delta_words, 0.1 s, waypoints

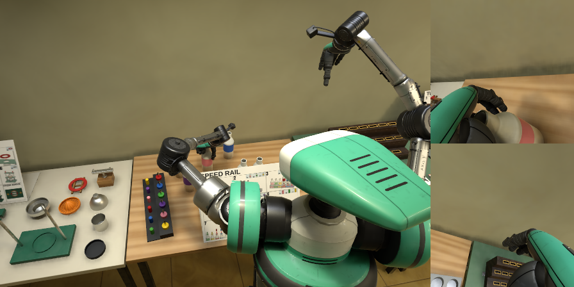R 377 444 869, 0 100 0, 18 0 98, 96, tips 15 -12 123, 21 106 124, 4 106 125, -13 107 122, -28 104 102. L -45 939 987, 0 100 0, 78 0 -63, 59, tips 16 -10 124, 24 -84 126, 6 -84 125, -10 -40 66, -22 -39 59. Base. Camera 1049, 0 66 75, 100 0 0

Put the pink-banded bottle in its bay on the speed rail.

R right 0 ccw 1 L right 1 down 2 near 1 tipaway 0 close 12t500494500i500507500m500507500r500500500l500500500 B500500500
